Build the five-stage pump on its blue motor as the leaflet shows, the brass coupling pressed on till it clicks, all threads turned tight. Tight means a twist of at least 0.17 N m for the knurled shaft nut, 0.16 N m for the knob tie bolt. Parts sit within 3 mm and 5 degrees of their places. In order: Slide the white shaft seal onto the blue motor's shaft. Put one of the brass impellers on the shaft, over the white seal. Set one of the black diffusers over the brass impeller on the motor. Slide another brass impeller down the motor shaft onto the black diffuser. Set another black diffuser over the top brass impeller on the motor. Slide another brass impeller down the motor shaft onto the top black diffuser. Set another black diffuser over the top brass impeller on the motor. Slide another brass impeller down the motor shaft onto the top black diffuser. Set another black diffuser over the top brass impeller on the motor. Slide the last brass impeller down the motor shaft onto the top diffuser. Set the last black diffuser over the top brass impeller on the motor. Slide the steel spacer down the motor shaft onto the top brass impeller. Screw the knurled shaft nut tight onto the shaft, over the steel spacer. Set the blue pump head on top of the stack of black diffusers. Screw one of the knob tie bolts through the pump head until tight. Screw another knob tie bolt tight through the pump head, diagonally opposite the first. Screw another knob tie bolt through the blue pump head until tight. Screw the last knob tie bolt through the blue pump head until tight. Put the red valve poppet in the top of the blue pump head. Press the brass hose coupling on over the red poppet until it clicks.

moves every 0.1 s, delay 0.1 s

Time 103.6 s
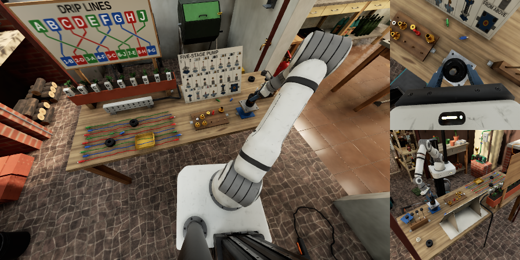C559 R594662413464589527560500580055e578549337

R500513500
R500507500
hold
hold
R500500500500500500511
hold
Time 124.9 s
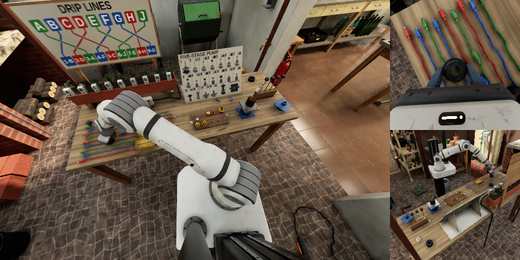C559 R361687346455589506513500599057e452573312

R547482513500503500500
R549483513500503499500
R550484513500503499500
R550484514500503500500
R551484514500503500500
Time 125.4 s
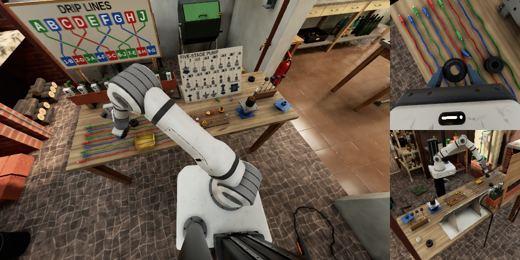C559 R388676353455589509519500598057e468552316

R551485514500503500500
R550485514500503499500
R550485514500503499500
R551486513500503500500
R551486513500504500500
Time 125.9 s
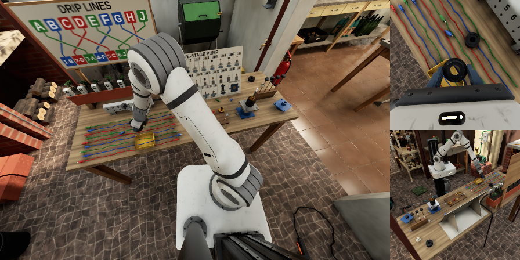C559 R413669361456589511524500597057e481541318

R550486514500504500500
R550487514500503499500
R550487514500503499500
R550486514500503500500
R550486513500503500500
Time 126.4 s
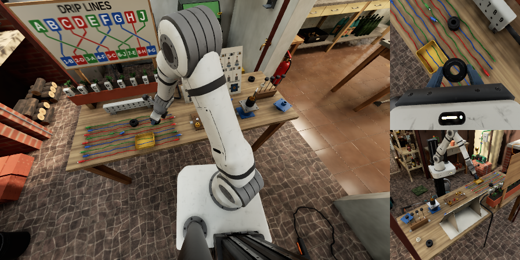C559 R443660369457589514531500595057e502530319

R550487514500503499500
R550487514499503499500
R551487514499503500500
R551488514500504500500
R550487514
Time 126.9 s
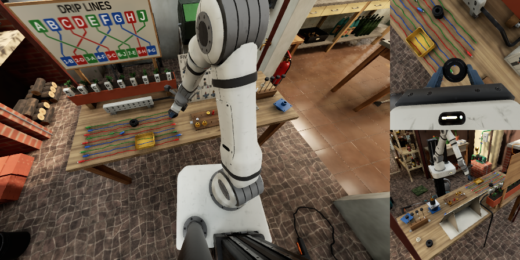C559 R468653377457589516535501594057e515525318

R550487514500503499500
R551488514500504499500
R550488514500504499500
R550488515500503500500
R550488515500503500500
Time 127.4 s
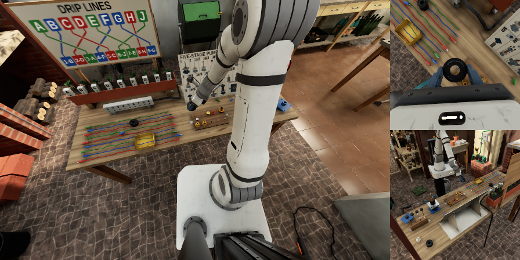C559 R498646385459589519542500591057e531521315

R551488515500503499500
R550488514500503499500
R550488515500504500505
R551489515500504500500
R551489515500503499500
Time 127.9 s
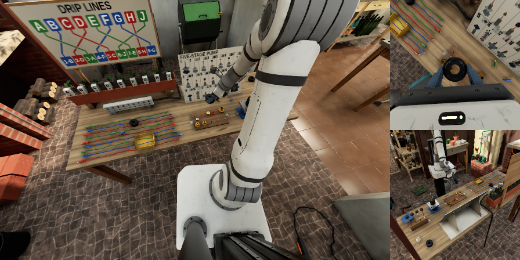C559 R526639394459589522547500588056e542522315

R551489514500503499500
R550490514500503500500
R551490515500503500500
R551491515500504500500
R551491515500504499500
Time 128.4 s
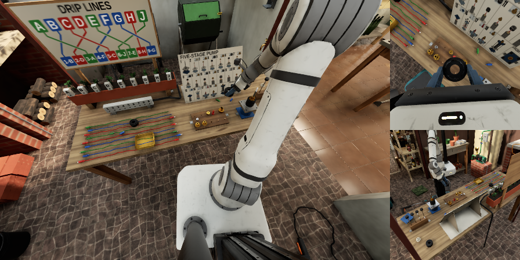C559 R551634401461589523552500586056e551524317

R551492514500503499500
R551493514500503500500
R551495514500503500500
R550498514500503500500
R545501513500503500500
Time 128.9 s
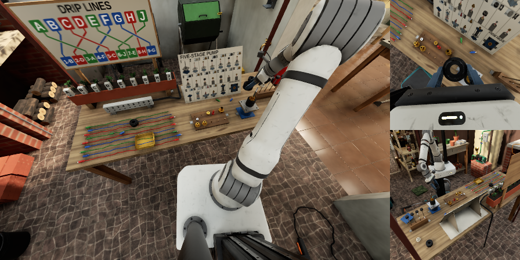C559 R582630410462589526557501582056e566532324

R533505510
R519508506501502499500
R508506502
R502501500
hold
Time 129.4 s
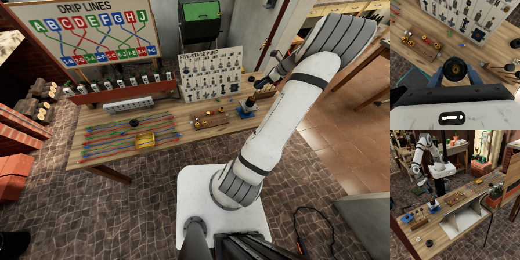C559 R595633413464589527560500580056e571537327

hold
R500505500
R501510499
R501514500
R501516500
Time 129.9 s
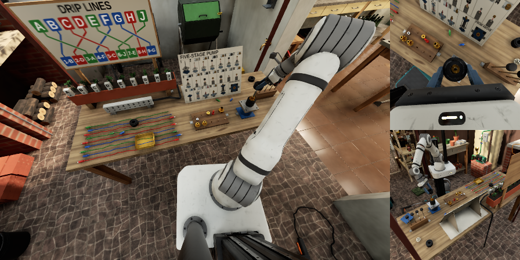C559 R595636413464589527560500580056e572538328

R500523500
R500529500
R500533500
R500532500
R500527499
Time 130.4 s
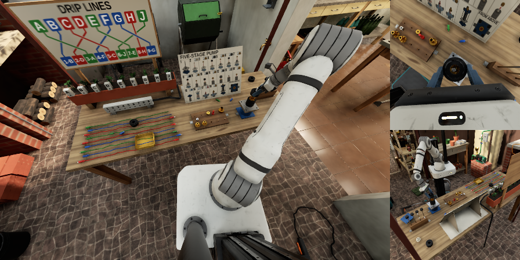C559 R595652413464589527560500580056e576544333

R500521499
R500515500
R500510500
R500505500
hold
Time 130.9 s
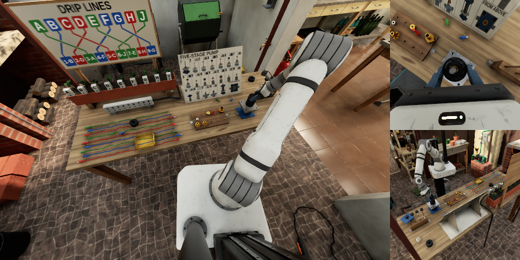C559 R595660413464589527560500580056e577548336

hold
R500500499500500500511
hold
hold
R500500500
hold
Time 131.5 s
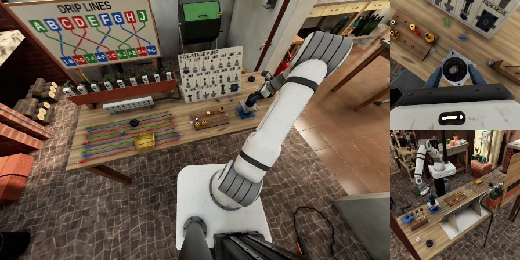C559 R595660413464589527560500580067e577548336

hold
R500498500
R500491501500499500500
R499481503500497500500
R491472507500493500500
R481468511500489500500
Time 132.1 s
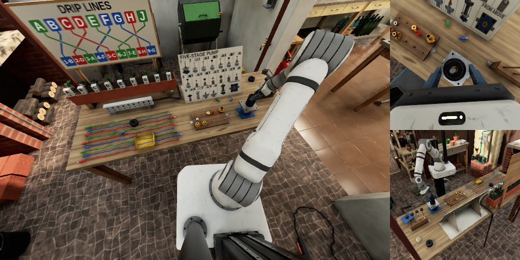C559 R594654414463589526557500582067e575546335

R465476508500487500500
R453487502500486500500
R447498496500486500500
R446505494500486501500
R447511491500485501500
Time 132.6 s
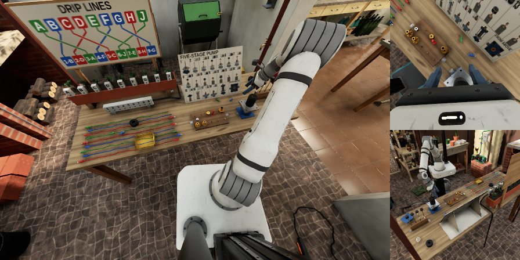C559 R572646416458589516535499594067e564541336

R449513489500485500500
R450515487500485500500
R451518486500486500500
R452520485499486501500
R453521483499485501500
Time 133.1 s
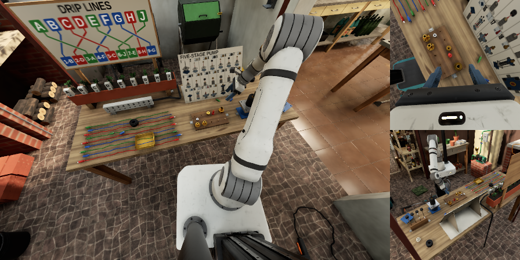C559 R544655409455589504508500600067e552540339

R455523482500485500500
R457525480500486500500
R460527477500486500500
R463529474500486501500
R471529471500486501500
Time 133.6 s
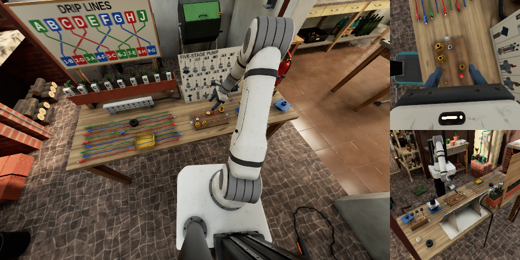C559 R523667399456589492483500599067e543543344

R480529470500487500500
R490523475500490500500
R497515482500494500500
R501507490500497500500
R501502497
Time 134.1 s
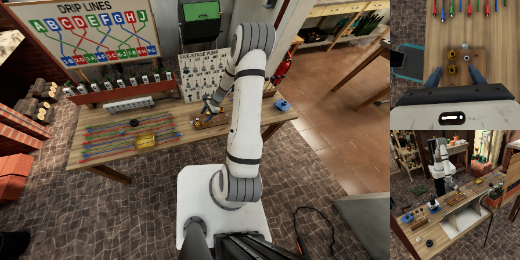C559 R513681385458589483463500593067e537547348

hold
hold
R501506499500500500496
R502512497500499500500
R502517497
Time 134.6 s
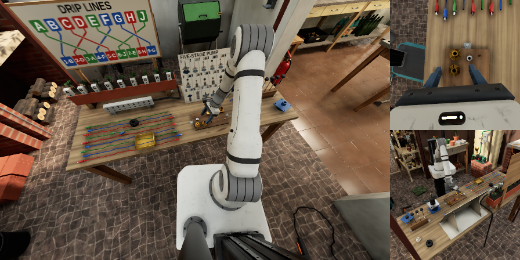C559 R514684384458589483462500592067e538549350

R501519498500499500500
R500516499
R500511500
R500505500500500500496
hold
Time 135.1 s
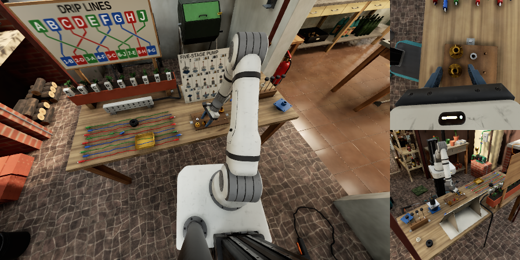C559 R514691383458589482461500592059e538554353

R500500500500500500496
hold
R500500500501500500496
hold
R500499499500500500496
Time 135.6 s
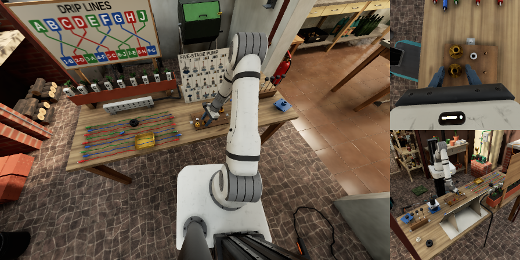C559 R514691383458589483461500592051e538554353

hold
R500500500500500500496
hold
R500500500500500500496
hold
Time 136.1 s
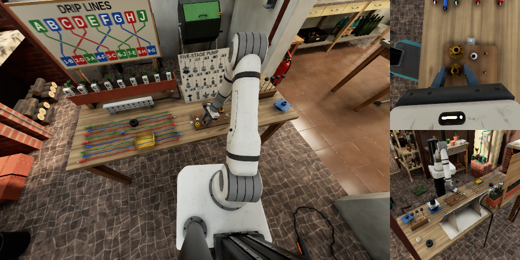C559 R514691383458589483461500592039e538554353

R500500500500500500496
hold
R500499500500500500496
hold
R500500499500500500496
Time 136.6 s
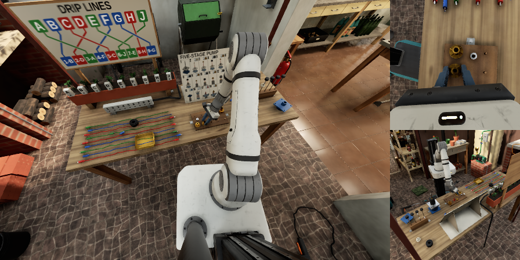C559 R514691383458589483461500592031e538554353

hold
R500500500500500500496
hold
R500500500500500500496
hold
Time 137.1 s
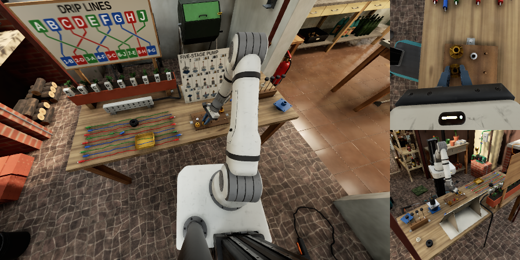C559 R514691383458589482461500592019e538554353

R500499500500500500496
hold
hold
R500496500500500500496
R500490500
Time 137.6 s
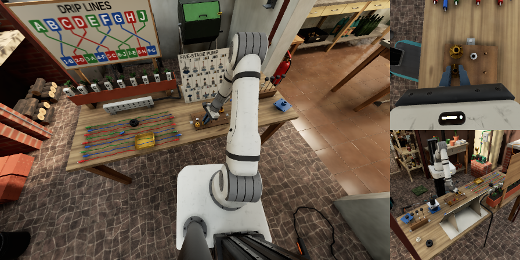C559 R514691383458589482461500592017e538554353

R500486499
R500485499
R500490500
R500495500
hold
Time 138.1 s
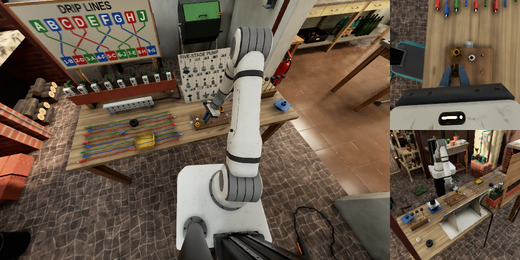C559 R514685383458589483461500592017e538549350

hold
R501499500
R504493502500502500500
R509485504500505500500
R518477506500509500500
R527471510500512500500
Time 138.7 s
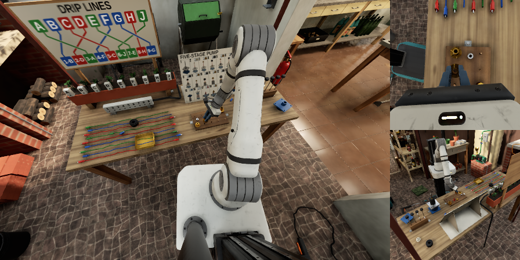C559 R516682384458589484464500593017e539547348

R533468512500513500500
R535467513500514500500
R536467514500514500500
R537468514500514500500
R537469514499514500500
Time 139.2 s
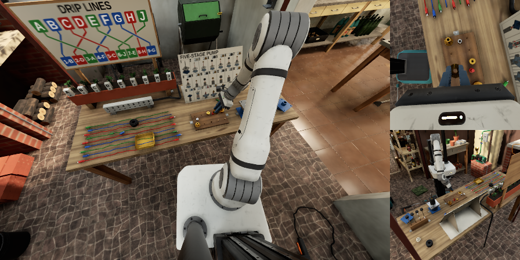C559 R533665391455589495488500599017e549538338

R538470514499514500500
R539471515500514500500
R539471515500515500500
R539471515500515500500
R539472515500514499500
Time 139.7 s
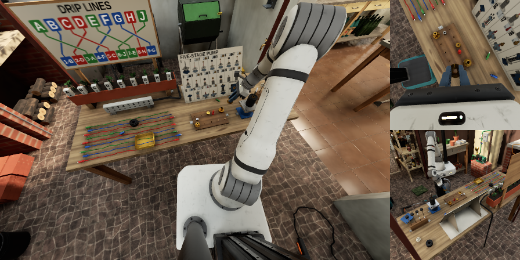C559 R556647400455589508519500598017e558533328

R541473515500514499500
R541474515500514500500
R542476515501514500500
R543478516501514500500
R542483515500514500500
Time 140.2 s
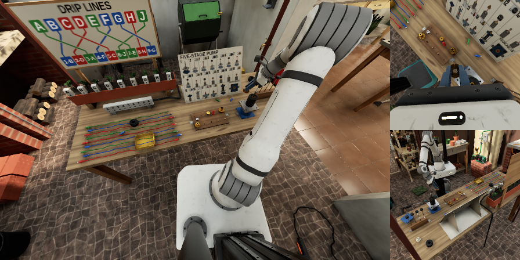C559 R579633408459589520544500590017e566533325

R539490514500513500500
R527500510500509500500
R515507506500506499500
R506507502
hold
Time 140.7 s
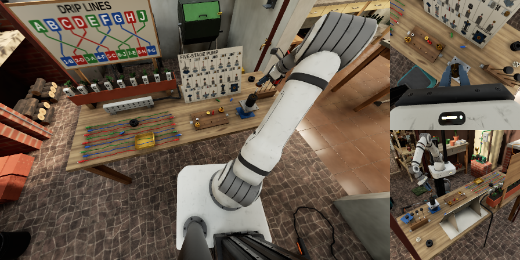C559 R594631414463589527559500581017e571537327

hold
R499500500
hold
hold
R500505500500501500500
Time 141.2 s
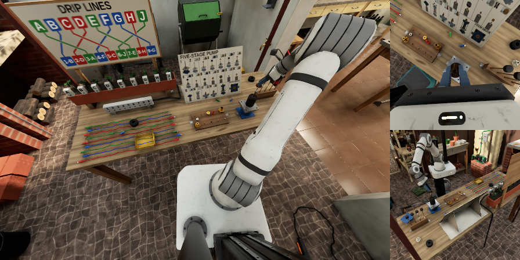C559 R594631414464589527559500581017e571537327

R500510499
R500513499
R500514500
R500515500
R500516500
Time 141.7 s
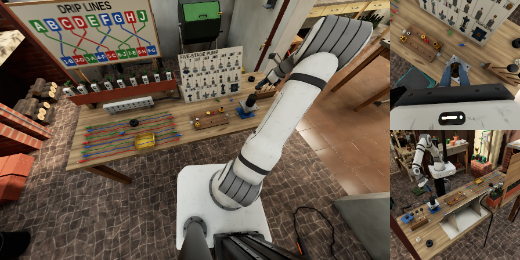C559 R594638414464589527560500580017e572539329

R500518500
R500521500
R500522500
R500519500
R500515499
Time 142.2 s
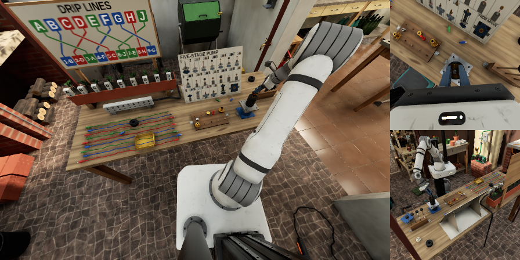C559 R594648414464589527560500580017e575543333

R500511500
R500506500
hold
hold
R500500499500500500540
R500500499500500500540
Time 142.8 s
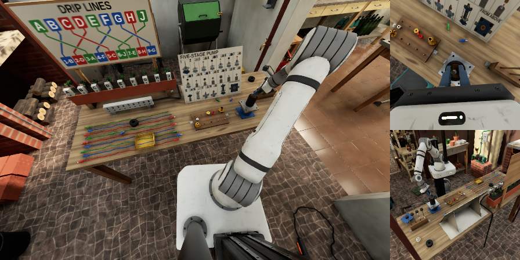C559 R594652414464589527560500580017e575544334

R500500500500500500540
R500500500500500500540
R500500500500500500540
hold
hold
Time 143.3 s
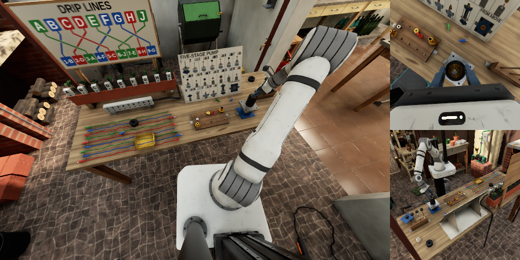C559 R594652414464589527560500580056e575544334

hold
hold
hold
R500495500
R500486500
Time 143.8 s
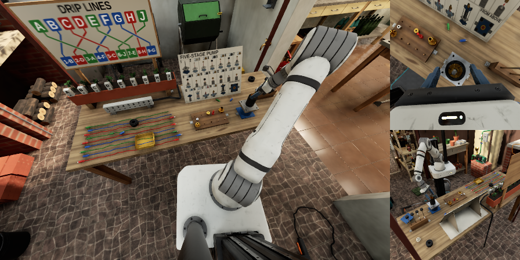C559 R594652414464589527560500580074e575544333

R496476499
R489468498500499500500
R475472497500498500500
R460486495500497500500
R450498494500496500500
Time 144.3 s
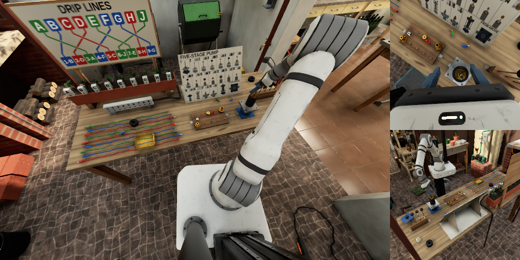C559 R584640413463589526558500582074e567536328

R448503494500496501500
R448505493500496501500
R449507493500497500500
R449508493500497500500
R448509493500496500500
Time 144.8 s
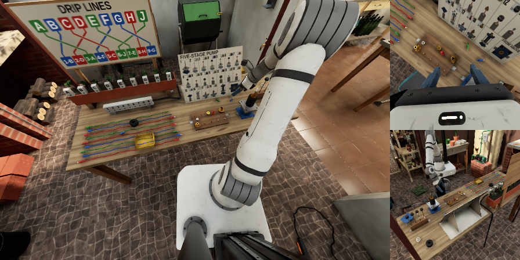C559 R555643409462589524552500585074e555530327

R449509494500496500500
R449509494500496501500
R449510493500496501500
R449510493500496500500
R449510494500496500500
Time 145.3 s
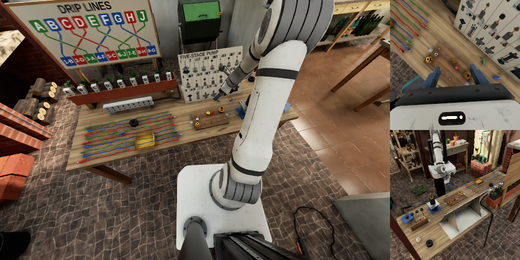C559 R527648405460589521546500589074e543529327

R449511494500496500500
R450511494500497501500
R450511493500497501500
R450511493500496500500
R449512494500496500500
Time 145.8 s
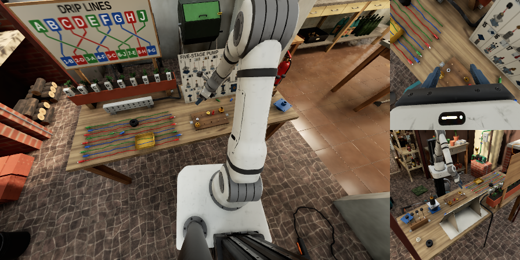C559 R499655401459589518539500592074e530531330

R449512494500496501500
R450512494500496501500
R450511494500496500500
R449511494500496500500
R449512494500497500500
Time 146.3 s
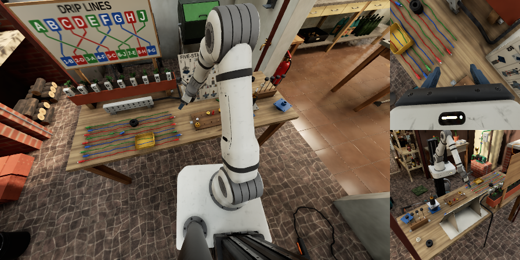C559 R471661398458589515533500595074e515536334

R450513494500497501500
R450512494500496501500
R450512494500496500500
R450512494501496500500
R450512494501496501500
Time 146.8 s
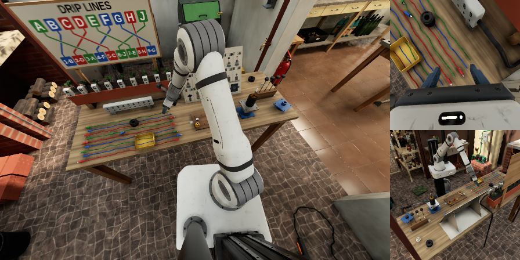C559 R444668394457589512526500597074e499544336

R450512494500497501500
R450513494500497500500
R450513493500496500500
R450513494500496501500
R450513494500496501500
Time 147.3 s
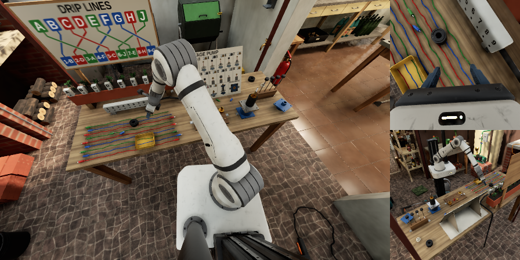C559 R416676390456589509519500598074e483555336

R450513494500496500500
R451513494500497500500
R454512495500497500500
R461510496500497501500
R472507497501498501500
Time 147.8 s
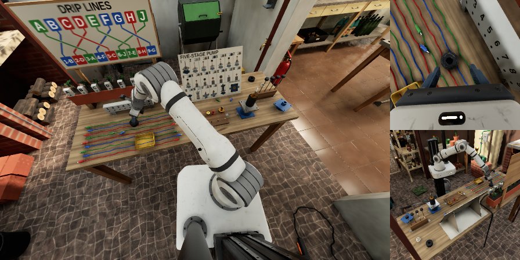C559 R391683387455589505513500599074e470570335

R485504498
R494501499
hold
hold
hold
hold
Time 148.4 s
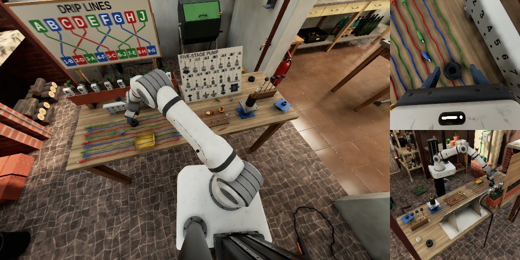C559 R387684386455589506512500599074e467572334

R501506497
R501514494
R501520494
R501522496
R501518498
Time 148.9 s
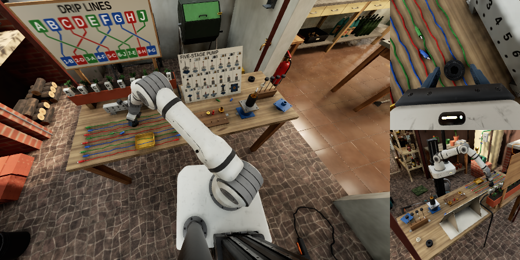C559 R387692384455589506512500599074e466576335

R500512499
R500506500
hold
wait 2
R500500500500500500495
hold
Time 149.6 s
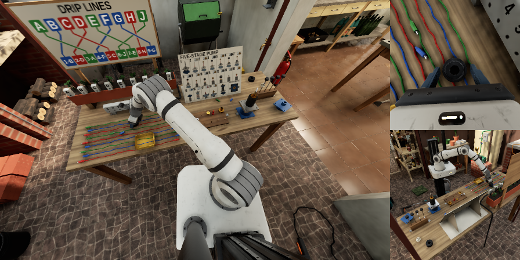C559 R387695384455589506512500599074e465579335

hold
R500499499500500500495
hold
R500500500500500500495
R500500500
